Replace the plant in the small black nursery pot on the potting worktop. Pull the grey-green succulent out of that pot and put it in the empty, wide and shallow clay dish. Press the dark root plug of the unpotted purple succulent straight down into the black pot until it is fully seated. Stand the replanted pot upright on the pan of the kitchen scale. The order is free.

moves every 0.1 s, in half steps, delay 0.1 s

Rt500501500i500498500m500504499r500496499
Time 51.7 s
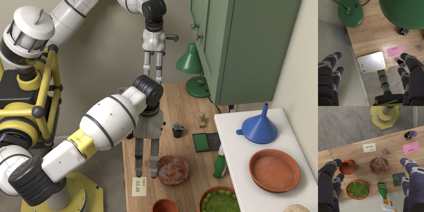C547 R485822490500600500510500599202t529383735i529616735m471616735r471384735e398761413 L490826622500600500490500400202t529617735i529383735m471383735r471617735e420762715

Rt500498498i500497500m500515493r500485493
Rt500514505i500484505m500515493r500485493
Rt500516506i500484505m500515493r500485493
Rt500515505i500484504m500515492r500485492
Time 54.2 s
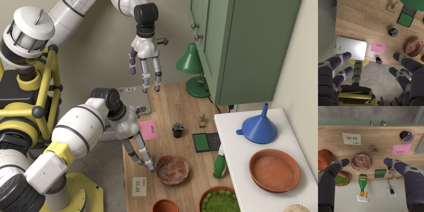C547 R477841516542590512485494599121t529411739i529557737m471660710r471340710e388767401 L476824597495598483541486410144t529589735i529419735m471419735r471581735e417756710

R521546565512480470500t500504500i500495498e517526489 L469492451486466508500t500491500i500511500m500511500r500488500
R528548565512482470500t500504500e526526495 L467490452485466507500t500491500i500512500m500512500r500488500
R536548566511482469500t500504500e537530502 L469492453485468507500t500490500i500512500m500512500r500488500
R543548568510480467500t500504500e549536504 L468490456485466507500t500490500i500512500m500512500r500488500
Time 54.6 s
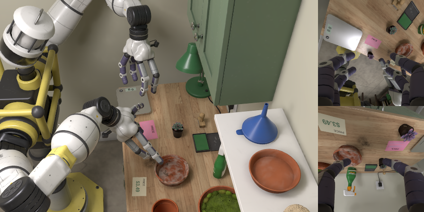C547 R481850528557579522472493596112t529415739i529553735m471660710r471340710e392770401 L470822587496597474562482423122t529579735i529431735m471431735r471569735e414752710

R549546566511480469500t500504500e559546510 L468492456485466507500t500490500i500512500m500512500r500488500
R556548565511482469500t500505500 L468490456485466507500t500489500i500511500m500511500r500489500
R555544561509482470500t500505500 L468490459485466507500t500488500i500505500m500505500r500495500e467476506
R554538552510484474500t500504499 L469490463485468507500t500488500i500504500m500504500r500496500e464472506
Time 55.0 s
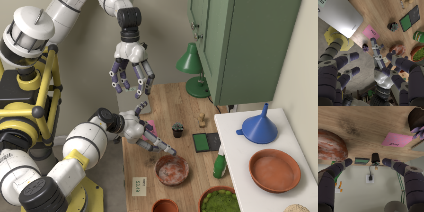C547 R494861545570561536457497590105t529421739i529552735m471660710r471340710e406778405 L463820575500593464583479448091t529564735i529447735m471447735r471553735e408747710

R542528538510488480500t500504499 L466490463485466507500t500494500i500501500m500501500r500499500
R531518527506492485500t500504499 L469490463485466507500t500494499i500512498m500512498r500488498
R518510514t500505499 L467490465486466508500t500495500i500501500m500501500r500499500
R509504505502498496500t500505499 L467488468487466506500t500491498i500510498m500510498r500490498
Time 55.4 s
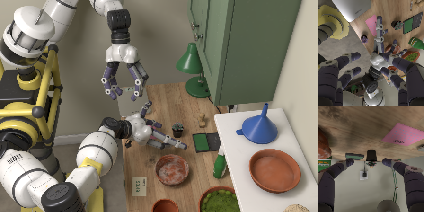C547 R503866554575550544449500586100t529427738i529552735m471660710r471340710e417789408 L457818567506590457593480470078t529554735i529450735m471450735r471550735e400740710

Rt500505499 L468488469487466506500t500498500i500495501m500495501r500505501
R499500498502500499500t500505499 L468488469487466506500
Rt500505499 L469488471488466507500t500502501i500494501m500494501
Rt500504499 L468488472488466507500e450470488
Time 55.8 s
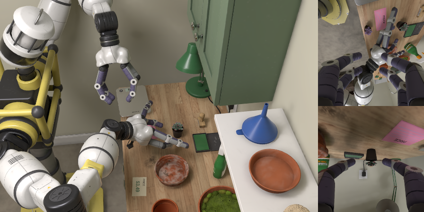C547 R504867556575547546448500585093t529434737i529552735m471660710r471340710e418791407 L450816559515586451599484501069t529548734i529454735m471454735r471546734e389733707

Rt500504499 L469488473487466506500e466484496
Rt500504498 L471488477487466506500e476488499
R501500502t500504498 L470488478488466507500e476488496
Rt500504498 L470486478489468506500e477488493
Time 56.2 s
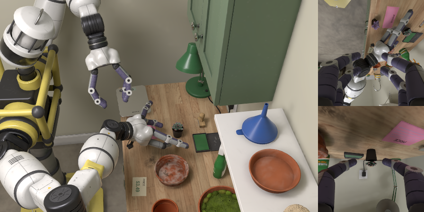C547 R504867556575547546448500585088t529438735i529552735m471660710r471340710e418792407 L444814553523583449596489526072t529549735i529452735m471452735r471548735e379727704

Rt500505498 L474488480489470506500e477488490
Rt500505498 L476490483489474506500e479488489
Rt500505498 L480492488491480505500e484492492
Rt500505498 L487494493495486504500e493496495
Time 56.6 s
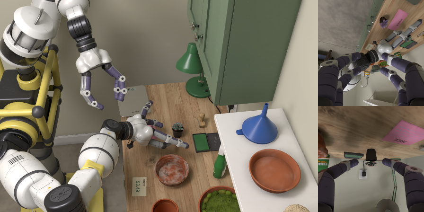C547 R505867556575547546448500585082t529444733i529552735m471660710r471340710e418792407 L439811549533580449587497550072t529549735i529451735m471451735r471548735e373724702

L495498497e500500497
Le504502502
L499500498500500500500
hold
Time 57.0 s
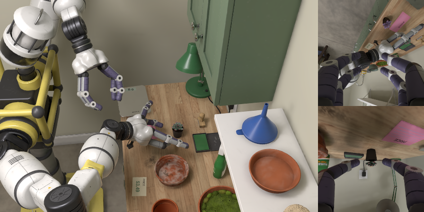C547 R505867556575547546448500586076t529450730i529552735m471660710r471340710e418792407 L437810547536579450582500558072t529549735i529451735m471451735r471548735e372723700

hold
R507506502
R517516509
R528526516
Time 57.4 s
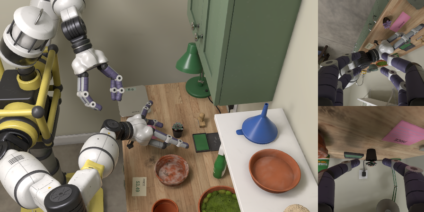C547 R505867556576547546448500586076t529450730i529552735m471660710r471340710e418792407 L437810547536579450582500558072t529549735i529451735m471451735r471548735e371723700

R537534524e536514530
R544534527
R544530527
R536522523
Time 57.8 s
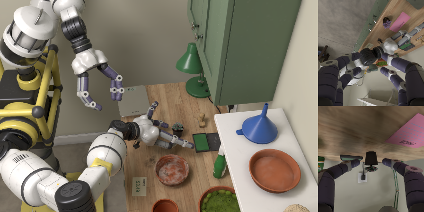C547 R511873560575547546448500585076t529450730i529552735m471660710r471340710e426795414 L437810547536579450582500558072t529549735i529451735m471451735r471548735e371723700

R529516518
R519508511
hold
hold
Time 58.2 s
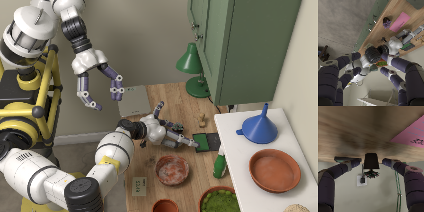C547 R519878565575547546448500585076t529450730i529552735m471660710r471340710e431798418 L437810547536579450582500558072t529549735i529451735m471451735r471548735e371723700

R499500498
Rt500502500i500497500
Rt500515499i500495502
Ri500495502
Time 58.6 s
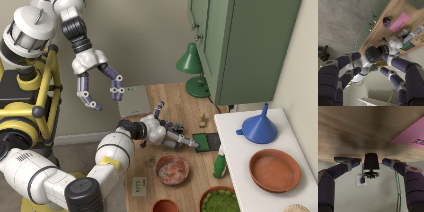C547 R519878565575547546448500585074t529451730i529551735m471660710r471340710e431798418 L437810547536579450582500558072t529549735i529451735m471451735r471548735e371723700

Ri500494502
Ri500492501
Ri500491500
Rt500499500i500490499
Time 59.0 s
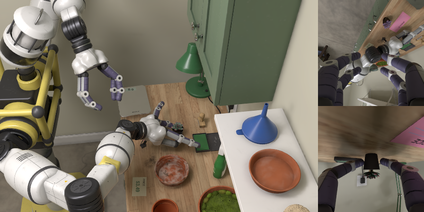C547 R519878565576547546448500586054t529465729i529545737m471660710r471340710e431798418 L437810547536579450582500558072t529549735i529451735m471451735r471548735e371723700

Rt500499501i500490499
Ri500490499
Rt500501500i500490498
Rt500503499i500489498
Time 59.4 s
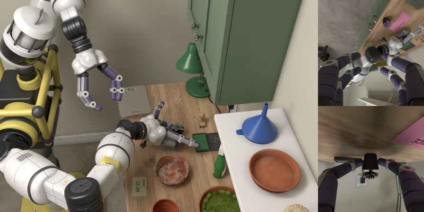C547 R519878565576547546448500586046t529463730i529535737m471660710r471340710e431798418 L437810547536579450582500558072t529549735i529451735m471451735r471548735e371723700

Rt500506497
hold
Rt500508497
Rt500510497e502508499
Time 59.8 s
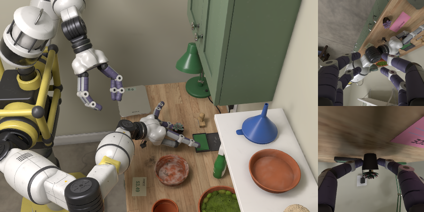C547 R519878565576547546448500586044t529463730i529533737m471660710r471340710e431798418 L437810547536579450582500558072t529549735i529451735m471451735r471548735e371723700

Re503528488
Re505546483
Re506552485
Re506554485
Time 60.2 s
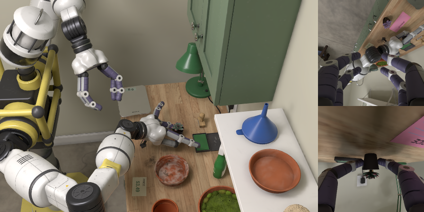C547 R519878565575547545448500586044t529465729i529534737m471660710r471340710e431803416 L437810547536579450582500558072t529549735i529451735m471451735r471548735e371723700

Re504554482
Re503558485
Re503560485
Re503558488
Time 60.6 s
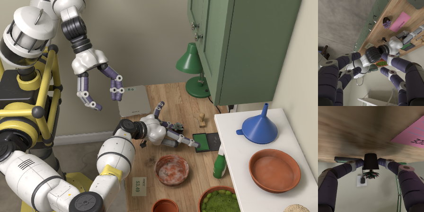C547 R519878565575548545448500586044t529465729i529535737m471660710r471340710e433814413 L437810547536579450582500558072t529549735i529451735m471451735r471548735e371723700

Re503556490
Re501558489
Re501554492
Re502556496
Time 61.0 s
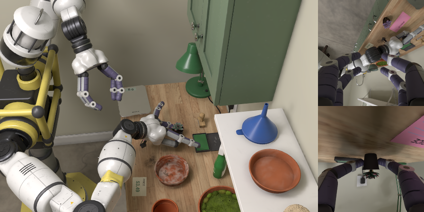C547 R519878565575548545448500586044t529465729i529535737m471660710r471340710e433825411 L437810547536579450582500558072t529549735i529451735m471451735r471548735e371723700

Re501556494
Re502554499 Le500498500
Re500560497
Re500558500 Le507502505
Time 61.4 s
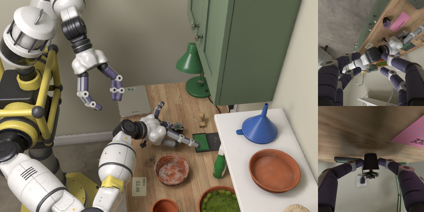C547 R519878565575548546448500585044t529465729i529535737m471660710r471340710e434836411 L437810547536579450582500558072t529549735i529451735m471451735r471548735e371723700

Re500556503
Re498552501 L502496499
Re499556506
Re499558508
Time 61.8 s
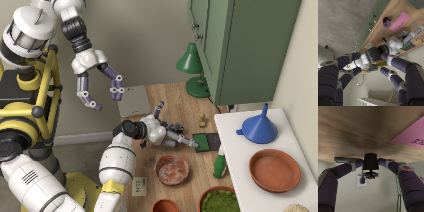C547 R519878565575548546448500585044t529465729i529535737m471660710r471340710e434847411 L436810547536579450582500558072t529549735i529451735m471451735r471548735e372723701

Re498556507
Re497556510
Re497560512
Re497558512
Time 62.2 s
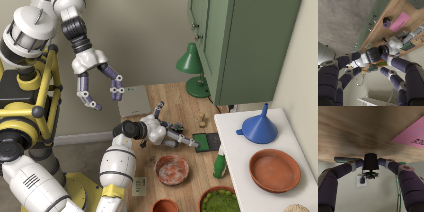C547 R519878565575548546448500585044t529465729i529535737m471660710r471340710e433858412 L437810547536579450582500558072t529549735i529451735m471451735r471548735e372723701

Re497556515
Re496558518
Re496556518
Re496556521
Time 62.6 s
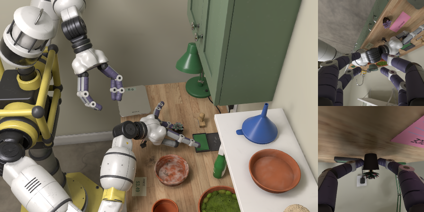C547 R519878565575548546448500585044t529465729i529535737m471660710r471340710e433870415 L437810547536579450582500558072t529549735i529451735m471451735r471548735e372723701

Re494558522
Re494558525
Re494558528
R493494498e493554526
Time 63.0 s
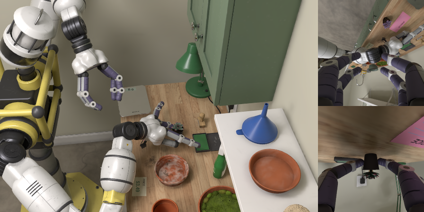C547 R519878565575548546448500585044t529465729i529535737m471660710r471340710e431882419 L437810547536579450582500558072t529549735i529451735m471451735r471548735e372723701

R482484494e494532515 Le512506506
R465476487500496497500e487504487
R450476481499488498500 Le519510508
R441484473500478500500
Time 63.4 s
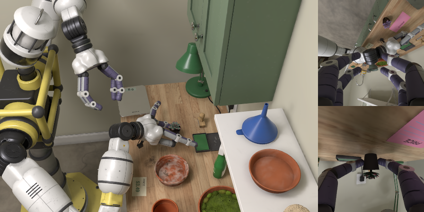C547 R514874563574547548446500584044t529465729i529535737m471660710r471340710e429889421 L437810547536579450582500558072t529549735i529451735m471451735r471548735e374724701

R437494471501468502500 Le522510508
R431500470501462502500 Le526512510
R431500468501460502500
R431500468501460502500 L503510500e529516508
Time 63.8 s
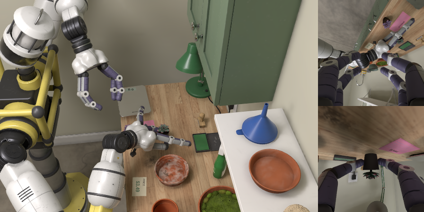C547 R499873557561547563428501569044t529465729i529535737m471660710r471340710e417883404 L437810547536578449582500558072t529549735i529451735m471451735r471548735e379727703

R431498468501460502500 L511524501e549526510
R435502469501462502500 L527548505e547524504
R435500469501462502500 L535566503e536518497
R434498471501462502500 L541580503e531514491
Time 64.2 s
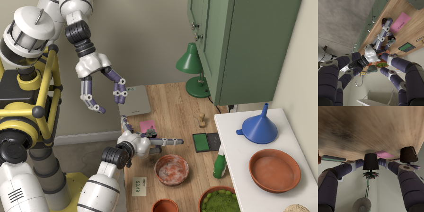C547 R483873551541547578411501546044t529465729i529535737m471660710r471340710e400875388 L441817548536579450582500558072t529549735i529451735m471451735r471548735e386731704

R437498471501462502500 L548592506e529510485
R443506476500468503500 L550600509e531510481
R454514480500478503500 L549600507e529510475
R466522489501488502500 L547592509e525508473
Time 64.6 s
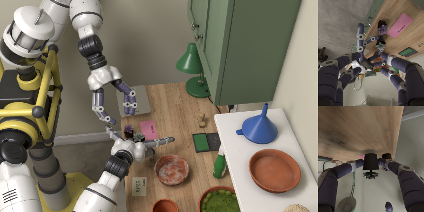C547 R469874546521547585403501524044t529465729i529535737m471660710r471340710e390871381 L451837549535579449582500557072t529549735i529451735m471451735r471548735e394734701

R483522495 L542580508e521506471
R493516498500498503500 L532564505e513500472
R499508498 L524546504e506498475
L512524503e499496483
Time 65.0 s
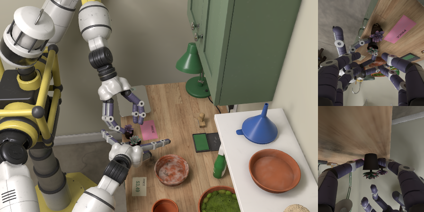C547 R465878545518547586402501520044t529465729i529535737m471660710r471340710e385871379 L458853550535579449582501557072t529549735i529451735m471451735r471548735e401737696

Le495494491
hold
hold
L502502499500500500500
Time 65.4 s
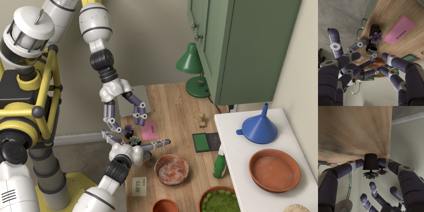C547 R465878544518547586402500520044t529465729i529535737m471660710r471340710e386871379 L460856550536578449582500558072t529549735i529451735m471451735r471548735e401737694

L508508491
L515516480
L522526470
L524534466
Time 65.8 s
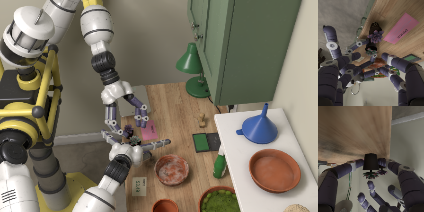C547 R465878544518547586402500520044t529465729i529535737m471660710r471340710e386871379 L462857548536578449582500557072t529549735i529451735m471451735r471548735e403737692

L522534470
L516532475
L512528483
L507524489e497494470
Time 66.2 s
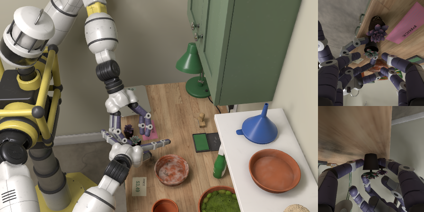C547 R465878544518547586402500520044t529465729i529535737m471660710r471340710e386871379 L467866541535579450582500557072t529549735i529451735m471451735r471548735e408739682

L502514496e494492482
Le494494492
hold
hold
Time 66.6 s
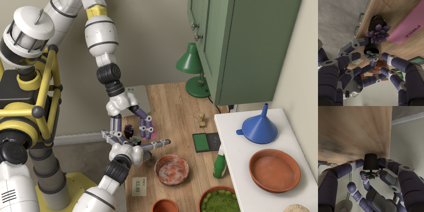C547 R465878544518547586402500520044t529465729i529535737m471660710r471340710e386871379 L467868540536578449582500557072t529549735i529451735m471451735r471548735e408739678

Lt500494500i500506500m500506500r500494500
Lt500488500i500512500m500512500r500487500
Lt500488500i500512500m500512500
Lt500488500i500512500m500512500r500487500
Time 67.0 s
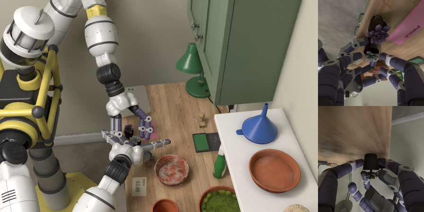C547 R465878544518547586402500520044t529465729i529535737m471660710r471340710e386871379 L467868540536578449582500558056t529540735i529459735m471459735r471541735e407739678

Lt500501500i500500499m500513500r500487500
Lt500497499i500505498m500502499r500498499
Lt500494498i500511497m500503498r500497498
Lt500489496i500515496m500506496r500494496
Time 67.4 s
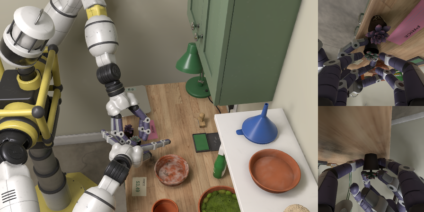C547 R465878544518547586402500520044t529466729i529535737m471660710r471340710e386871379 L467868540536578449582500558054t529540735i529460735m471469734r471530734e408739678

Lt500488497i500516496m500509497r500491497
Lt500488497i500516496m500508498
Lm500504499r500496499
Li500516496
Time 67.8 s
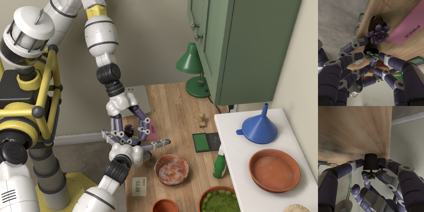C547 R465878544518547586402500520044t529466729i529535737m471660710r471340710e386871379 L467868540536578449582500558050t529537734i529461735m471477731r471522731e407739678

hold
L500498500
L500492500
L500484500
L500474500
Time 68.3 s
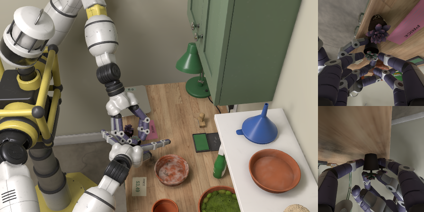C547 R465878544518547586402500520043t529466729i529535737m471660710r471340710e386871379 L467868540536578449582500558047t530536734i529463734m471478731r471521731e407739678

L500466500
L500452500
L502444499
L502450499
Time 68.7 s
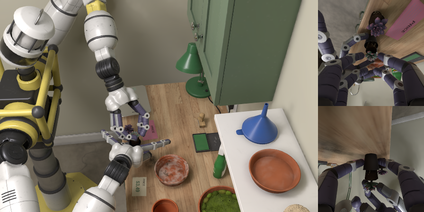C547 R465878544518547586402500520043t529466729i529535737m471660710r471340710e386871379 L467858540536578449582500558045t530535734i529464734m471478731r471521731e407739683

L502464499
L502480499
hold
hold
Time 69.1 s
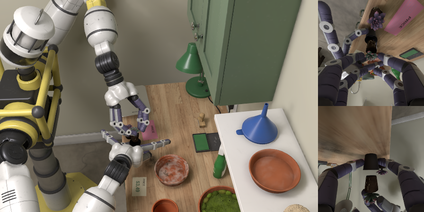C547 R465878544518547586402500520043t529466729i529535737m471660710r471340710e386871379 L467852540536579450582500558044t530535734i529465734m471478731r471521731e407740687

hold
L503486498
L508466494
L511444489500498500500
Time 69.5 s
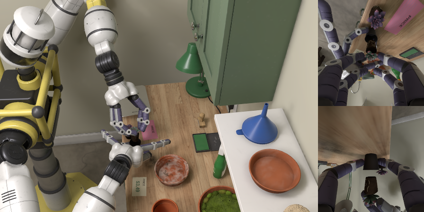C547 R465878544518547586402500520043t529466729i529535737m471660710r471340710e386871379 L468849540536578449582500558044t530535734i529465734m471478731r471521731e408740688

L514430486
L518414481500498500500
L526406475500496500500t500489497i500514497m500502500r500497500
L542420459
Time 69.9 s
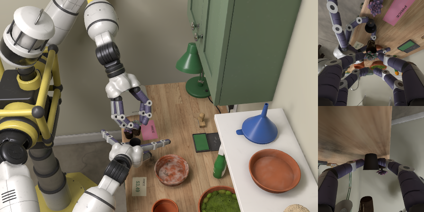C547 R465878544518547586402500520043t529466729i529535737m471660710r471340710e386871379 L471836537536579450581500559044t530535734i529465734m471478731r471521731e408741689

L557442443499496498500
L571474432499496498500
L574494426499496498500
L578504424498496497500
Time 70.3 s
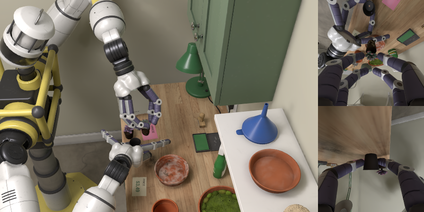C547 R465878544518547586402500520043t529466729i529535737m471660710r471340710e386871379 L482822526537580452580500561043t530533734i529465735m471480731r471518731e413743678

L579506423496496495500
L576510425496494495500
L576516428
L563544441
